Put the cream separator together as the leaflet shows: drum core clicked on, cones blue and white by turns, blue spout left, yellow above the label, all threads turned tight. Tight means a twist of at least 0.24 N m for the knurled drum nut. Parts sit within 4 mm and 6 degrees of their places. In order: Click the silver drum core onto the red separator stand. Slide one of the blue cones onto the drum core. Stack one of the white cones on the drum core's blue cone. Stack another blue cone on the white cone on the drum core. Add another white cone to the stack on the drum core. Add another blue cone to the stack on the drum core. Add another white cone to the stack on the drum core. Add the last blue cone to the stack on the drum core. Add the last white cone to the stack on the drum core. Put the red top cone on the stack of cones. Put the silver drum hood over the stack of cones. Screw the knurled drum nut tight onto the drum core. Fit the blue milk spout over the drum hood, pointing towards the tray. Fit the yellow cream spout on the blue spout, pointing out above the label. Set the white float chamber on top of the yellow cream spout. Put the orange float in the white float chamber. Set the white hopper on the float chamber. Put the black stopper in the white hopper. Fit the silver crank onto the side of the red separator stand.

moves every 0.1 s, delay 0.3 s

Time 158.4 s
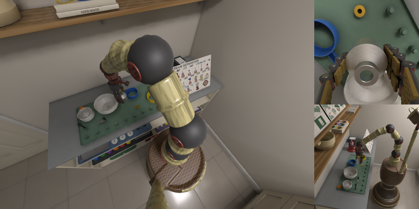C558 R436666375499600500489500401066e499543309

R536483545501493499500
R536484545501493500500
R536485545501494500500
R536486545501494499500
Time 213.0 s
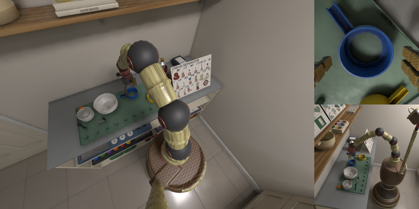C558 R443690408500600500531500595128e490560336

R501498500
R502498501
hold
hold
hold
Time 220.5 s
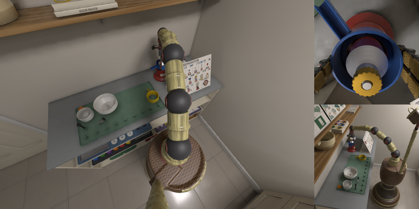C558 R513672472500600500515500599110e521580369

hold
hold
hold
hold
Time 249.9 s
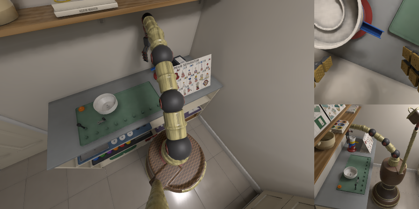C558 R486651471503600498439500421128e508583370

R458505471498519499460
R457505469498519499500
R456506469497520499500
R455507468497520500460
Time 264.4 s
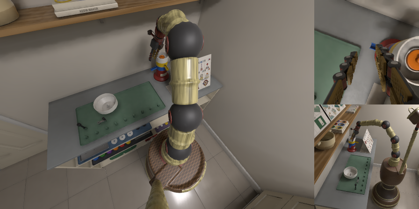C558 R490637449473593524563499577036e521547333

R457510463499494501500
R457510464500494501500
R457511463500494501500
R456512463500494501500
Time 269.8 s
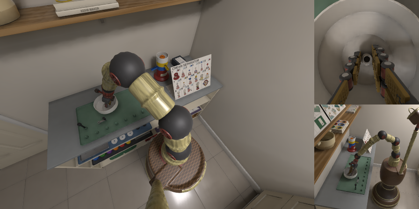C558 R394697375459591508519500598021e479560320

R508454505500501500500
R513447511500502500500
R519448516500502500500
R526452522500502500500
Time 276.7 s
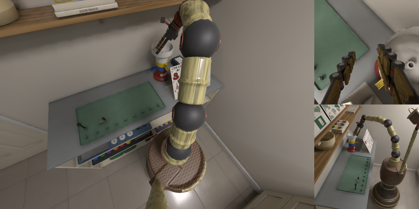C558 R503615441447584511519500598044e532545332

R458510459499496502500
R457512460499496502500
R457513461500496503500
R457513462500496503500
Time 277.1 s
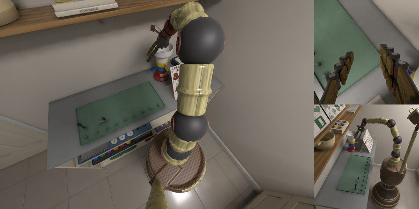C558 R486619424443582507512499599052e527539318

R457514462500496502500
R457514463499496502500
R456515463499496502500
R456515464500497502500
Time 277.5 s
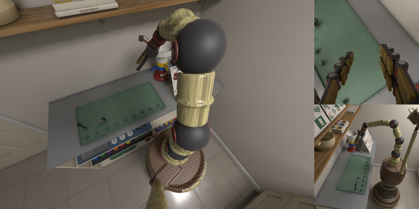C558 R468625409440580504507500600052e523537309

R456516464500497502500
R456515465500497503500
R456516466500497503500
R457517466500497502500
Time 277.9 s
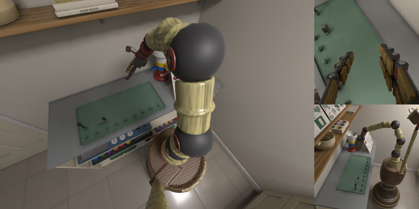C558 R450632395439579501502500600052e520536302

R457517466500497502500
R456518466500497502500
R456518467500497502500
R457518467500498502500
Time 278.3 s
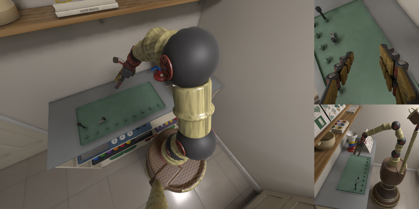C558 R431639381437578498498500600052e517536299

R457518466499498503500
R457518466499497503500
R457518467
R458518467500498502500
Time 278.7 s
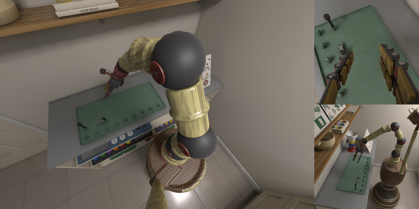C558 R413648367436576496494500600052e512538300

R458518466500498503500
R458518465500497503500
R458518465
R458518465500498502500
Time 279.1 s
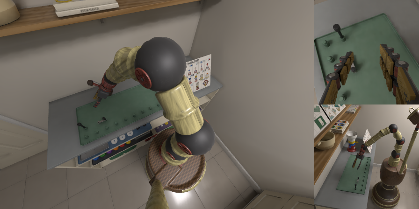C558 R394656354434575493490500600052e503541301

R459518464499497503500
R461517464499497503500
R465515468500497503500
R471512472500497503500
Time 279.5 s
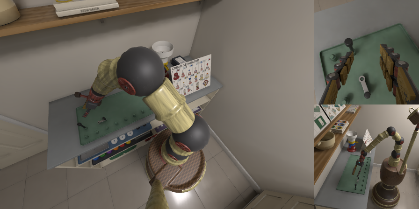C558 R376664339433574491487500599052e493546302

R482510482499497503500
R492508491499498502500
R499504498
hold
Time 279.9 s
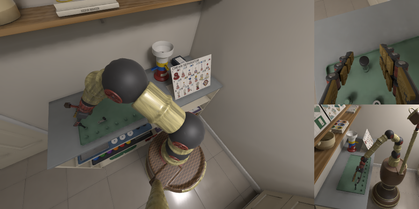C558 R363671327431572488482500598052e483552301

R501498500
hold
hold
hold
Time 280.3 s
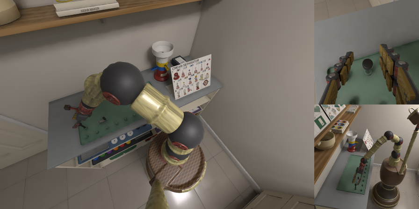C558 R361673325431571486481500598052e481554301

R502498501
hold
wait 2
R502502500500500500493
R502507500
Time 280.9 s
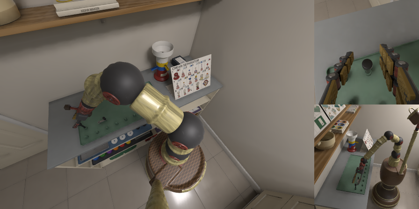C558 R361673326431571486481500598052e480554301

R502512500
R502513500
R502511500
R502508500
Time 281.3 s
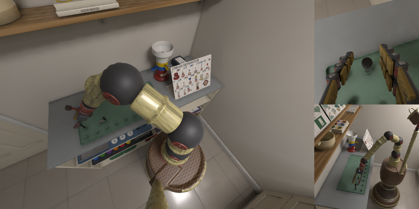C558 R361676326431571486481500598052e480555302

R501504500
R501500500
hold
R502498500501500500460
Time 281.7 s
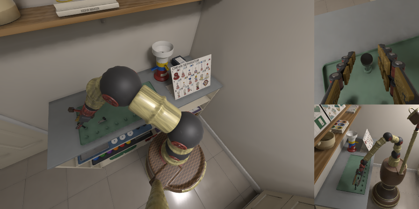C558 R362681326431571486481501598045e478558303

R502498500501500500460
R501498499500499501460
hold
R501498500500500500460
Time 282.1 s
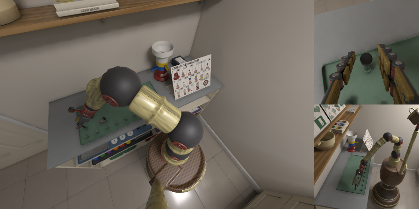C558 R362681326431571487481500598045e478559302

R502498501500501500464
R502498500
hold
hold
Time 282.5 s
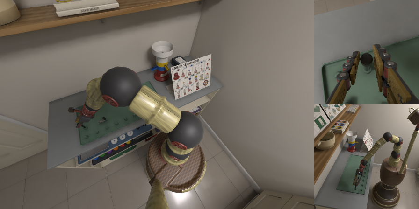C558 R361681326431571487481500598024e478559303

hold
hold
hold
R501489500
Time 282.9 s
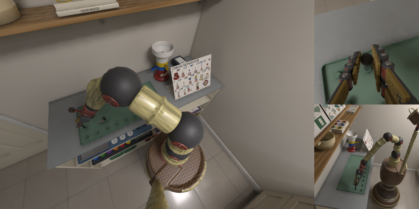C558 R362681326430571487481500598022e478559302

R501479500
R503467501
R505461503500501500500
R509453509500502500500
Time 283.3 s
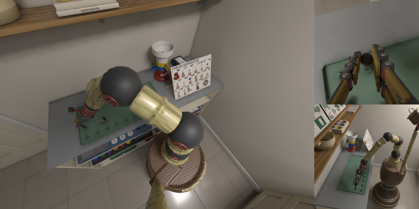C558 R362679326430570487481500598021e479558302

R514449515500504500500
R520450521500504500500
R526455526500504500500
R530461531500505499500
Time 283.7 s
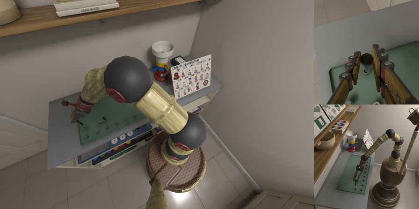C558 R364662328430570488483500599021e485550300

R533466534500505499500
R535469535500505500500
R537472536500504500500
R538474537500504499500
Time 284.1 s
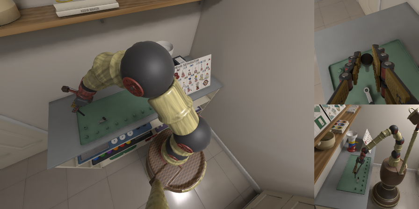C558 R374645339429570493490500600021e497541297

R539475537500505499500
R540477537500505499500
R540479537500505500500
R540479538500505500500
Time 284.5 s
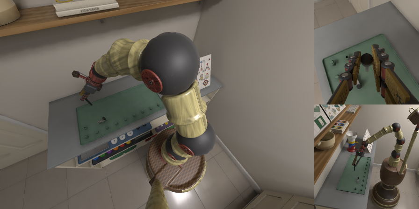C558 R389634354429570497496500600021e507536295

R541480538501505499500
R542481538501505499500
R542482537500505499500
R542482536500505500500
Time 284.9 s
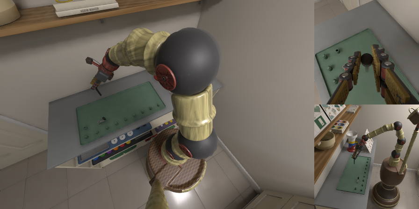C558 R405626369429570502503500600021e514534293

R543482536500506500500
R544482536500506500500
R544482536500506499500
R544483535500506499500
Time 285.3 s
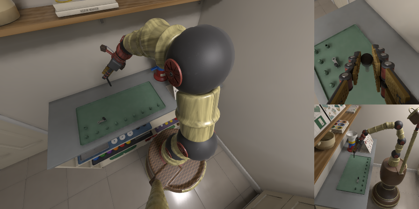C558 R422618384429570507510500599021e519533293

R544484535501506499500
R544483534501506500500
R545483533500506500500
R546483533500506499500
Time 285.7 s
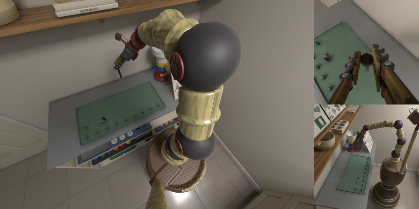C558 R440612398430571513519501598021e521533294

R546484533501507499500
R545483532501507500500
R546484531501507500500
R547484531500507500500
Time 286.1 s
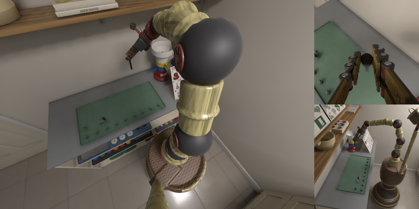C558 R459605412432571519527500596021e523533298

R547485532500508499500
R546487532501508499500
R544488532501508500500
R544490534501508500500
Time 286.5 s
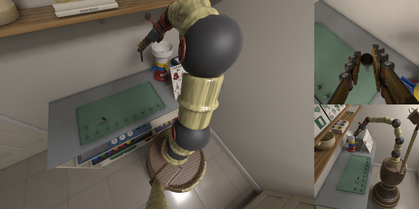C558 R478599425434570525536500593021e526533303

R543493536501509500500
R540499539500509500500
R536503542501509500500
R529509545501510500500
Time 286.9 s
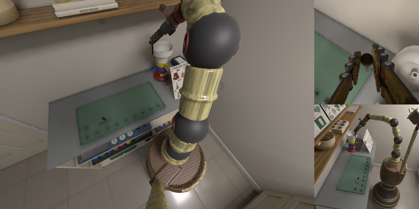C558 R497595439437571533546500589021e529535311

R522515546501510500500
R514522545501509500500
R508526541501508500500
R503525529501507500500
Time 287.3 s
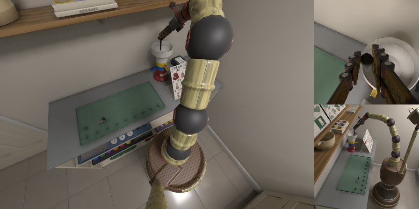C558 R511598457442571540557500582021e534540324

R500519515502505499500
R499509503502503499500
R499502498
hold
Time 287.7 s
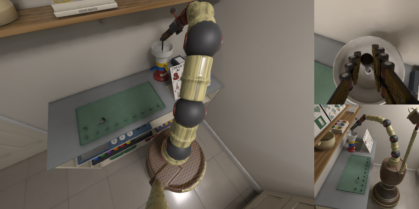C558 R514609471446571546565501576021e536547335

hold
hold
hold
R499497497
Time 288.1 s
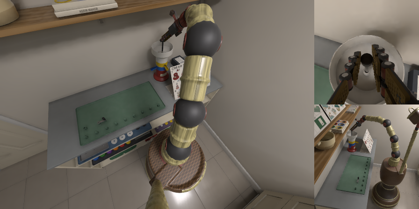C558 R514610472448571548566499575021e535547336

R498497496
hold
hold
hold
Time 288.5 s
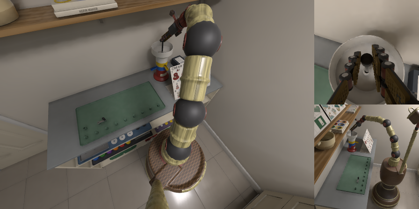C558 R514611472448571547566499575021e535548336

R500501499
R500503498
R500505498
R500504498
R500503498
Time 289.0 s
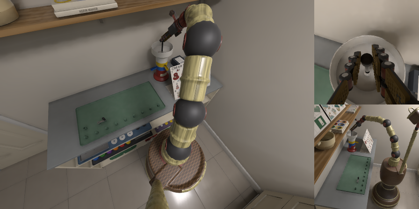C558 R514611472448571547566499575021e535547336

hold
hold
hold
R500503499
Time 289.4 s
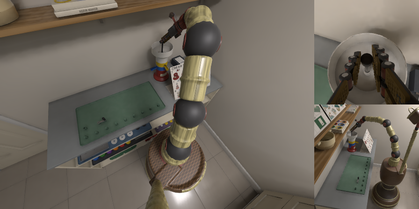C558 R514613472447571547566499575021e535548336

R499508499
R499511499
R500508498500500501528
R500504498
R500500498500500500500
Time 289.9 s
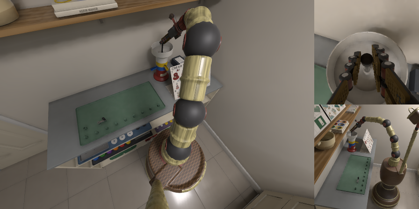C558 R514616472448571547566499575021e535548337

hold
hold
hold
hold
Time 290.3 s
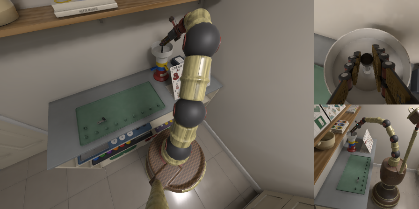C558 R514619472447571547566500575025e535549337

hold
hold
hold
R505491494
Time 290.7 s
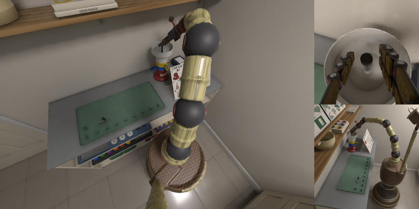C558 R514618472447571547566500575050e535549337

R509485490
R511482488500498499500
R509486487499494497500
R506489487498489495500
R503491485497486494500
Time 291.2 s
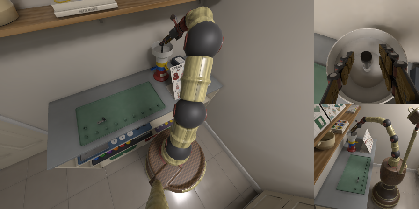C558 R516615470447571547566499575050e536548335

R499493482496483493500
R496494478497482493500
R493497476497481493500
R492499475497481494500
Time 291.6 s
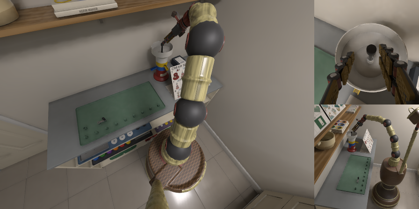C558 R518611465446576536553497585050e537548336

R490501475497481494500
R489503474497481494500
R488503472498480495500
R488504471498480495500
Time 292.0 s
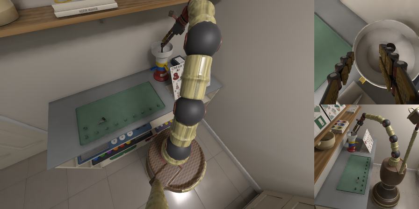C558 R515611456446582519529497596050e537549339

R488504471498480495500
R487505471498481496500
R486506471498481496500
R486507471498480496496
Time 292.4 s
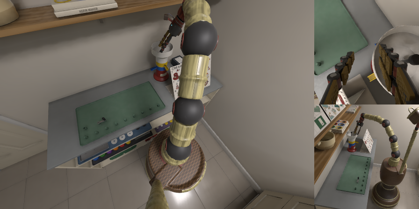C558 R511613445450587502501499600050e534549339

R485507471498480496500
R485508470497480497500
R485508470497481497500
R485508470498481497500
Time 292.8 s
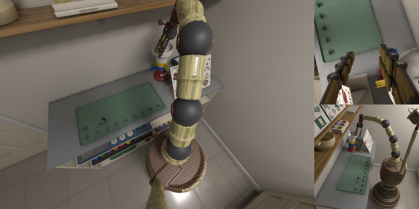C558 R505616433457589487473501596050e530548338

R485508470498481497500
R485508470498480497500
R485509471498480498500
R484510471498481498500
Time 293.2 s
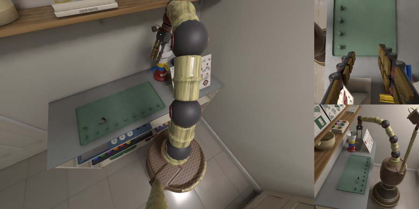C558 R498620422467590473448506585046e526547336

R484509471497481498500
R483509470497480498500
R483510471497480498500
R483510471497481498500
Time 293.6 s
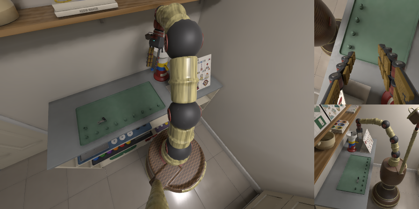C558 R492625410479590463427510567046e521545333

R483509471497481498500
R482510471497481499500
R481510471497481499500
R481511471497481499500
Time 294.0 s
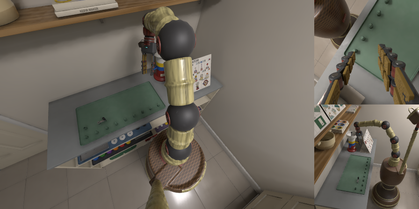C558 R485630399493589455411515543046e515545331

R481511472497481499500
R481511472497481498500
R480511472497481498500
R479512472496481499500
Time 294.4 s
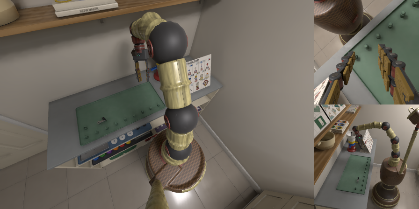C558 R477635387508587452403518516046e509544327

R479512473496481499500
R479512474496481499500
R479512474496481499500
R478513474496481499500
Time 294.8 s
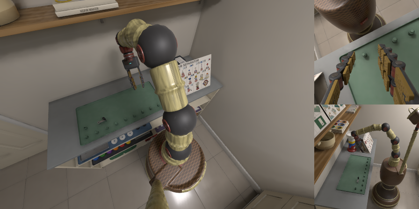C558 R468640376524584452403521488046e502545324

R477513474496481498500
R476513475496481498500
R475514476495481498500
R475514476495481499500
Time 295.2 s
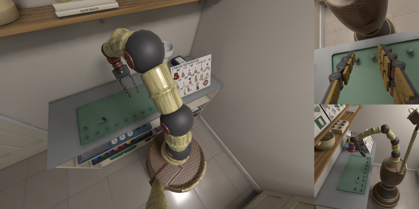C558 R459646366539581456411521460046e494547322

R474515476495482499500
R473514477496482498500
R472515478495482498500
R471515478495481498500
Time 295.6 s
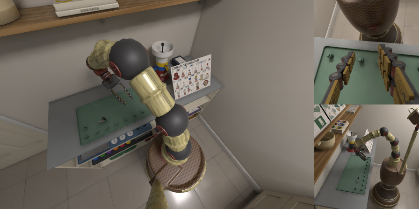C558 R448653356553577464427521435046e483550319

R470515479495481498500
R469516479495482498500
R467516481495482498500
R466517482495482498500
